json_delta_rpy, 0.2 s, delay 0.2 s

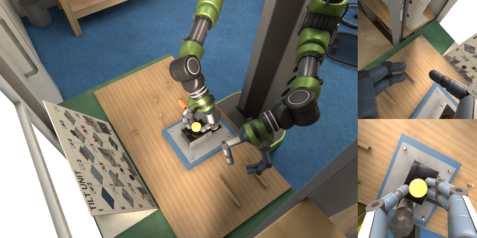R 502 182 108, 18 8 -98, 51 -86 2, 30, tips 0 -24 145, 12 24 147, -12 24 146. L 518 413 203, 60 26 -76, 63 -74 24, 40, tips 0 29 130, 12 -28 130, -12 -28 131. Base. Camera 792 575 886, -27 -49 -83, -85 53 -4

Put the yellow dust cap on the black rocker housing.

{"right": {"position": {"x": 5.2, "y": -8.7, "z": 7.5}, "grip": 0.34, "thumb": {"thumb_x": 0.0, "thumb_y": -3.7, "thumb_z": 0.0}, "index": {"index_x": 0.0, "index_y": 2.7, "index_z": 0.0}, "middle": {"middle_x": 0.0, "middle_y": 1.8, "middle_z": 0.0}}, "left": {"grip": 0.31}}
